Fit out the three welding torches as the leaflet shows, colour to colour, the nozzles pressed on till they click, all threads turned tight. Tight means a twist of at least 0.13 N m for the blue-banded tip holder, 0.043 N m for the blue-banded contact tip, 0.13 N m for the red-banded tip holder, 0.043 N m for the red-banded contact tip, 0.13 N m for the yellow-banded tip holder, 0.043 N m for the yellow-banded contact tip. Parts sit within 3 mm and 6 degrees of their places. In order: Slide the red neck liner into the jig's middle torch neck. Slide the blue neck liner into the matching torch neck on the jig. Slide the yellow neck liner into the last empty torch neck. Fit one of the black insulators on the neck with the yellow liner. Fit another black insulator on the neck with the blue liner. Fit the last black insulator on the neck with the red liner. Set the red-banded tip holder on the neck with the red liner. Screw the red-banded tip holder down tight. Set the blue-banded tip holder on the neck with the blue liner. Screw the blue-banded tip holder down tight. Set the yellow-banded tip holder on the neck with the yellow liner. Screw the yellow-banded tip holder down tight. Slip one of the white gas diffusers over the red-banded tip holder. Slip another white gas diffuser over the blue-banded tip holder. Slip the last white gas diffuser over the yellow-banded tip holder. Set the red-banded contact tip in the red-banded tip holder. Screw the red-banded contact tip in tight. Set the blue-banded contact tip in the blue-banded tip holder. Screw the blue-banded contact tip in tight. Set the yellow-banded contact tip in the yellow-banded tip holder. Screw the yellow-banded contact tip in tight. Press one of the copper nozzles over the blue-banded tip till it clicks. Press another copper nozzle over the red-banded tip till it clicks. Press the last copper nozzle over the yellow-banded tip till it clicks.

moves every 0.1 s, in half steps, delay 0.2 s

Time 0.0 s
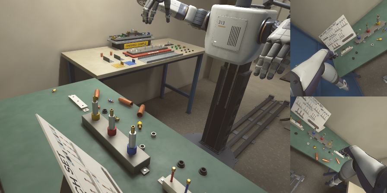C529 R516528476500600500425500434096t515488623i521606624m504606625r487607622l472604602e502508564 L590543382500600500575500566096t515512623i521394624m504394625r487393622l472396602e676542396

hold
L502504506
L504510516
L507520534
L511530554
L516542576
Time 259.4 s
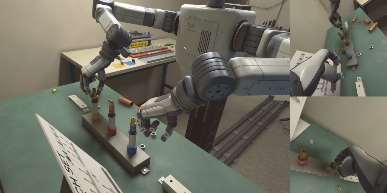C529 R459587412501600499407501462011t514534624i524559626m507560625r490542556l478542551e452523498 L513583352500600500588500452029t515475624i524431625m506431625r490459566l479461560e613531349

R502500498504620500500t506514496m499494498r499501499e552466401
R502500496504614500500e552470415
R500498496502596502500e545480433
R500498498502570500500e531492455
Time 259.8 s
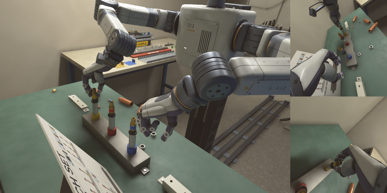C529 R459588411501600499410501543011t514534624i524560626m506560625r490542556l478542551e460522479 L513583352500600500588500453029t515475624i524431625m506431625r490459566l479461560e613531349

R500498498502538500500
hold
hold
Rt503512497m500495498
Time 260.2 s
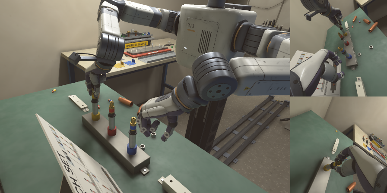C529 R459587411500600499443500582011t515534624i524560626m506560625r489543556l478542551e466519469 L513583352500600500588500453029t515475624i524431625m506431625r490459566l479461560e613531349

R500500498500496498500t501505499i499496499m500498499
R500500498500480500500t500499500i500501500m500501500
R500500498500460500500t500497500i500503500m500503500e494480514
R500500500502428500500t500496500i500504500m500505500
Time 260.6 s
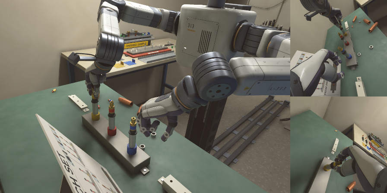C529 R459587411500600499442501581012t515534625i524561626m506560626r489543556l478542551e466519469 L513583352500600500588500453029t515475624i524431625m506431625r490459566l479461560e613531349

R500498500500402500500
R500498502500388500500i500502500e467468571
R500500504500386500500r500499504l500498503
R500500504500384500500l500499503e466480589
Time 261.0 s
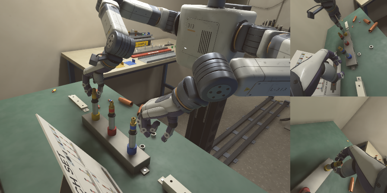C529 R459587411500600500408500539020t515530625i524565626m506565626r489543556l478542551e463515475 L513583351500600500588500453029t515475624i524431625m506431625r490459566l479461560e613531349

R500500502500384500500m501499500r500498507l501498506
R500498500500386500500l501499503e470498601
R498500502500386498500i500499500r500500503
R498500502498392498500r500500502l500500502e482508586
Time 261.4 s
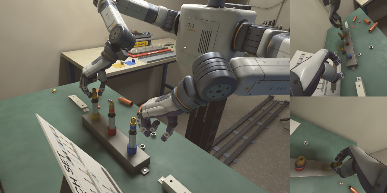C529 R459587411500600501409500460020t515530625i524565626m506565626r490541561l478540555e456510493 L513583351500600500588500453029t515475624i524431625m506431625r490459566l479461560e613531348

R498500502498398498500r500500502
R498500500498412500500e497494542
R496500500498424498500r500500502l501500502
R496498498498432498500
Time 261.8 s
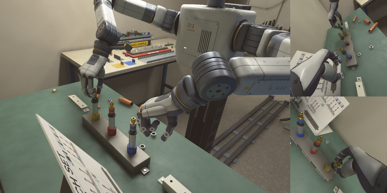C529 R459587412500600501460501408020t515530625i524564626m507565626r490541564l478540558e453512510 L513583352500600500588500453029t515475624i524431625m506431625r490459566l479461560e613531348

R496500498498434500500r500499501e486554518
R496502498500430500500l500499501e484582508
R498502500500426500500e486600500
R498500500500422500500e492602482
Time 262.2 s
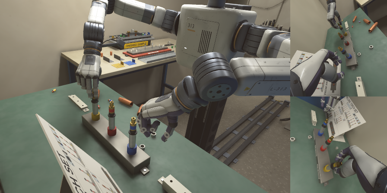C529 R459587411499600500508500400020t515530625i524564626m507564626r490540566l479540559e451515514 L513583351500600500588500453029t515475624i524431625m506431625r490459566l479461560e613531349

R498500500500408500500e501594460
R498502500500394500500
R500502498500386500500
R500500496500386500500
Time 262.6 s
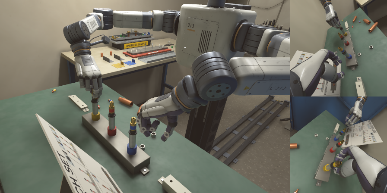C529 R458587412500600500562500422020t515529625i524564626m507564626r490540566l478539560e450535511 L513582352500600500588500453029t515475624i524431625m506431625r490459566l479461560e613531348

R502500496500400500500e528494395
R502498498502422500500
R500498500502456502500e517482448
R498498500502482502500
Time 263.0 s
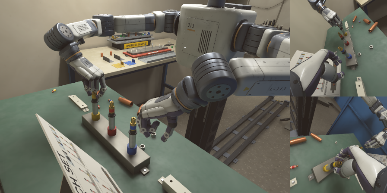C529 R459588411501600499599499483020t515529625i524564626m507564626r490540566l478539560e454540491 L513583351500600500588500453029t515475624i524431625m506431625r490459566l479461560e613531349

hold
R500500500500500502500
hold
hold
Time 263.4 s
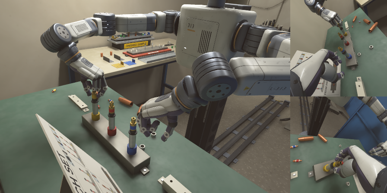C529 R458587411501600500600499497020t515529625i524564626m507564626r490540566l478539560e456538485 L513583352500600500588500453029t515475624i524431625m506431625r490459566l479461560e613531349

Rt500506500i500493500m500494500
R498500502
R498500502500504500500t500506500i500493500m500494500
R500500500500508500500t501503499i499496499m500499499
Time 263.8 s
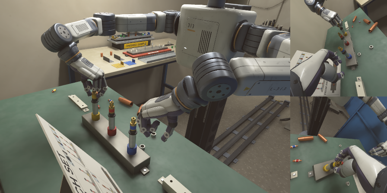C529 R459587411500600500600500497015t515531625i524561626m507562626r490540566l478539560e456537485 L513583351500600500588500453029t515475624i524431625m506431625r490459566l479461560e613531349

R500500500500518500500t501507498i499495498m499496498l501500499
R498500500500532500500t502512496i498493497m499494497r500500497l501500497
R498500502500558500500t502514496
R500500502500582500500i498492497r500500497e474496583
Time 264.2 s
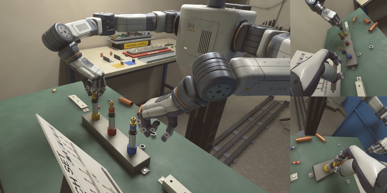C529 R458587411500600500599500488012t514532625i524559626m506560625r490540566l479539559e455538487 L513583351500600500588500453029t515475624i524431625m506431625r490459566l479461560e613531349

R500500502500602500500r500500497l501501497
R500500502498610500500t503514496i498491497m500495498
R502498502498604500500r500500497e488464584
R502500502498596500500r500501497l500500498e495444562
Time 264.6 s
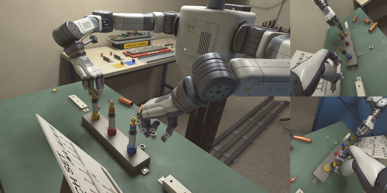C529 R458587411499600501575501434010t514533625i524559626m506559625r490540562l479539556e451537502 L513583351500600500588500453029t515475624i524431625m506431625r490459566l479461560e613532349

R502500500498588500500l500500498
R502500500498580500500
R502500500500576500500r500501498l500501498
R502500500500574500500e502484496
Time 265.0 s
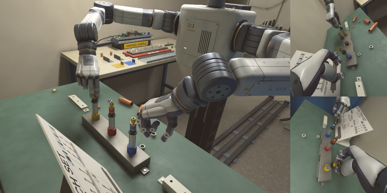C529 R458587412500600500518500402010t513534625i524559626m506559625r490540559l479540553e449528515 L513583352500600500588500453029t515475624i524431625m506431625r490459566l479461560e613531348

R502500500500580500500
R502500500500584500500m500494497r500501499l500501499
R502500498502590502500
R502500498502602502500
